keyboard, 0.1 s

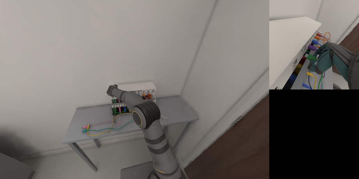R -43 514 566, -2 91 42, 99 -2 11, 5, tips 14 26 90, 15 50 92, 5 37 55. Base. Camera 1542, 0 59 81, 100 0 0

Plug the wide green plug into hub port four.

> a1 w1 i1 j1 x5
